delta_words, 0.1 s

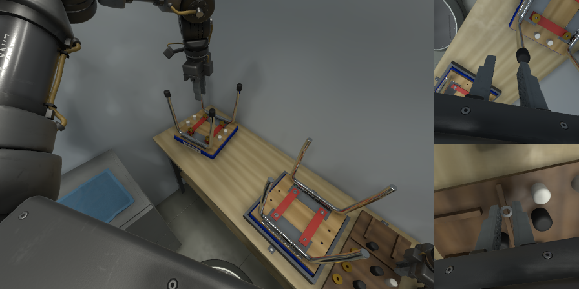R 601 694 57, 1 100 0, -71 1 -70, 15. L -58 343 525, 1 100 0, 34 0 94, 29. Base. Camera 753, 0 76 65, 100 0 0

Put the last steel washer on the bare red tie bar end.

R left 38 up 14 away 11 ccw 5 close 3 L right 0 B500500500
